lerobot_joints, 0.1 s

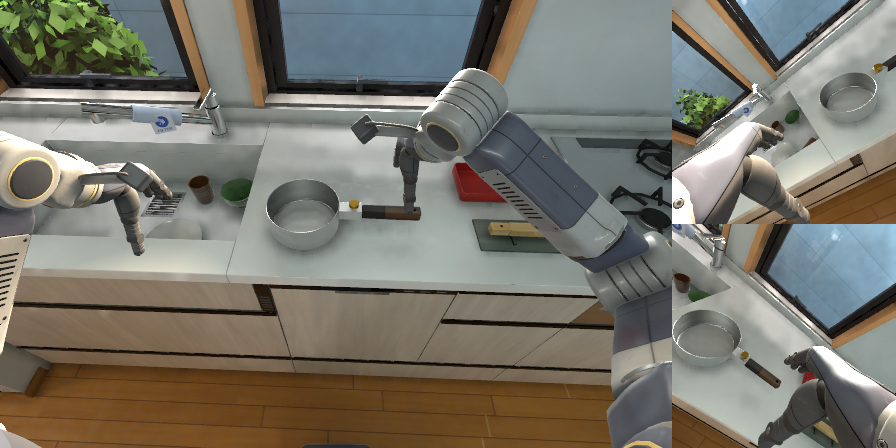R joints 31 70 -62 100 41 -97 50, 540 -119 267, 0 0 -100, 100 0 0, 96, tips 15 -12 123, 21 106 124, 4 106 125, -13 107 122, -28 104 102. L joints 65 56 -54 114 48 -99 20, 465 305 257, 0 0 -100, -100 0 0, 96, tips 15 12 123, 21 -106 124, 4 -106 125, -13 -107 122, -28 -104 102. Torso joints 665. Base. Camera 111 1 671, 64 0 -77, 0 -100 0
{"right_j1.pos": 30.8, "right_j2.pos": 70.0, "right_j3.pos": -62.4, "right_j4.pos": 100.3, "right_j5.pos": 40.9, "right_j6.pos": -97.5, "right_j7.pos": 49.6, "right_grip.pos": 100, "right_thumb_x.pos": 14.9, "right_thumb_y.pos": -12.0, "right_thumb_z.pos": 123.1, "right_index_x.pos": 21.1, "right_index_y.pos": 105.6, "right_index_z.pos": 124.2, "right_middle_x.pos": 3.9, "right_middle_y.pos": 106.3, "right_middle_z.pos": 125.3, "right_ring_x.pos": -12.6, "right_ring_y.pos": 106.7, "right_ring_z.pos": 121.6, "right_little_x.pos": -28.2, "right_little_y.pos": 104.3, "right_little_z.pos": 102.2, "left_j1.pos": 65.2, "left_j2.pos": 55.7, "left_j3.pos": -53.8, "left_j4.pos": 114.4, "left_j5.pos": 48.4, "left_j6.pos": -98.5, "left_j7.pos": 20.4, "left_grip.pos": 100, "left_thumb_x.pos": 15.1, "left_thumb_y.pos": 12.0, "left_thumb_z.pos": 123.1, "left_index_x.pos": 21.1, "left_index_y.pos": -105.7, "left_index_z.pos": 124.2, "left_middle_x.pos": 4.0, "left_middle_y.pos": -106.2, "left_middle_z.pos": 125.3, "left_ring_x.pos": -12.5, "left_ring_y.pos": -106.9, "left_ring_z.pos": 121.5, "left_little_x.pos": -28.1, "left_little_y.pos": -104.4, "left_little_z.pos": 102.2, "t1.pos": 664.5, "forward.pos": 0.0, "left.pos": 0.0, "turn_left.pos": 0.0}

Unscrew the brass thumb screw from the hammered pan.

{"right_j1.pos": 30.8, "right_j2.pos": 70.0, "right_j3.pos": -62.4, "right_j4.pos": 100.2, "right_j5.pos": 41.0, "right_j6.pos": -97.4, "right_j7.pos": 49.5, "right_grip.pos": 100, "right_thumb_x.pos": 14.9, "right_thumb_y.pos": -12.0, "right_thumb_z.pos": 123.1, "right_index_x.pos": 21.1, "right_index_y.pos": 105.6, "right_index_z.pos": 124.2, "right_middle_x.pos": 3.9, "right_middle_y.pos": 106.3, "right_middle_z.pos": 125.3, "right_ring_x.pos": -12.6, "right_ring_y.pos": 106.7, "right_ring_z.pos": 121.6, "right_little_x.pos": -28.2, "right_little_y.pos": 104.3, "right_little_z.pos": 102.2, "left_j1.pos": 65.0, "left_j2.pos": 55.8, "left_j3.pos": -53.8, "left_j4.pos": 114.4, "left_j5.pos": 48.4, "left_j6.pos": -98.6, "left_j7.pos": 20.5, "left_grip.pos": 100, "left_thumb_x.pos": 15.1, "left_thumb_y.pos": 12.0, "left_thumb_z.pos": 123.1, "left_index_x.pos": 21.1, "left_index_y.pos": -105.7, "left_index_z.pos": 124.2, "left_middle_x.pos": 4.0, "left_middle_y.pos": -106.2, "left_middle_z.pos": 125.3, "left_ring_x.pos": -12.5, "left_ring_y.pos": -106.9, "left_ring_z.pos": 121.5, "left_little_x.pos": -28.1, "left_little_y.pos": -104.4, "left_little_z.pos": 102.2, "t1.pos": 664.6, "forward.pos": 1.2, "left.pos": -1.1, "turn_left.pos": 0.0}
